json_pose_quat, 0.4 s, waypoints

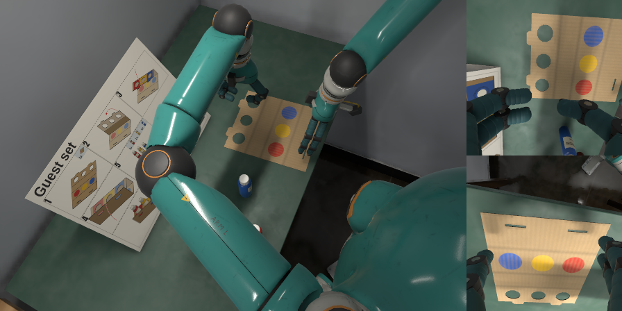R 418 -86 60, 14 15 -98, -68 73 1, 126, tips 0 -72 147, 12 73 147, -12 74 147. L 546 37 146, 0 0 -100, -83 -57 0, 26, tips 0 22 130, 12 -21 130, -12 -21 130. Base. Camera 138 277 828, 39 -18 -90, -57 -82 -8
{"right": {"position": [0.418, -0.086, 0.060], "rotation": [0.091, -0.364, 0.926, 0.043], "gripper": 0.126, "thumb": [0.000, -0.072, 0.147], "index": [0.012, 0.073, 0.147], "middle": [-0.012, 0.074, 0.147]}, "left": {"position": [0.546, 0.037, 0.146], "rotation": [0.002, 0.885, -0.466, -0.002], "gripper": 0.026, "thumb": [0.000, 0.022, 0.130], "index": [0.012, -0.021, 0.130], "middle": [-0.012, -0.021, 0.130]}, "base": [0.000, 0.000, 0.000]}

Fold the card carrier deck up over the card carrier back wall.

{"right": {"position": [0.412, -0.110, 0.078], "rotation": [0.064, -0.549, 0.832, 0.048], "thumb": [0.000, -0.075, 0.146], "index": [0.012, 0.074, 0.147]}, "left": {"position": [0.562, 0.032, 0.128], "rotation": [0.002, 0.883, -0.469, -0.002], "gripper": 0.027, "index": [0.012, -0.022, 0.130], "middle": [-0.012, -0.022, 0.130]}}
